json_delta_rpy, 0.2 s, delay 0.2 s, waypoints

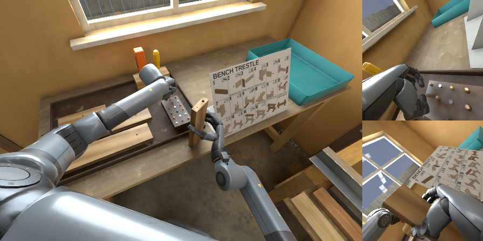R 489 64 1005, 38 93 2, 93 -38 1, 63, tips 17 7 124, 27 87 125, 6 87 124, -16 87 121. L 671 246 911, 1 0 -100, -100 7 -1, 8, tips 17 -29 107, 25 -63 109, 6 -44 74, -13 -41 67. Base. Camera 120 21 1499, 57 17 -80, 29 -96 0

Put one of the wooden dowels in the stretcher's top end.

{"right": {"position": {"x": -0.2, "y": -0.5, "z": -6.1}, "rotation": {"roll": -0.4, "pitch": 0.7, "yaw": 0.0}, "grip": 0.50, "thumb": {"thumb_x": 2.5, "thumb_y": 48.0, "thumb_z": -12.9}, "index": {"index_x": -1.9, "index_y": -27.3, "index_z": -3.9}, "middle": {"middle_x": 0.0, "middle_y": -17.2, "middle_z": -3.0}, "ring": {"ring_x": 0.0, "ring_y": -8.0, "ring_z": -0.2}}, "left": {"position": {"x": 0.5, "y": 2.3, "z": -8.2}, "thumb": {"thumb_x": 0.0, "thumb_y": 0.1, "thumb_z": 0.0}, "index": {"index_x": -0.1, "index_y": -0.4, "index_z": 0.0}, "middle": {"middle_x": 0.0, "middle_y": 0.2, "middle_z": 0.8}, "ring": {"ring_x": 0.2, "ring_y": 0.0, "ring_z": -0.5}}}
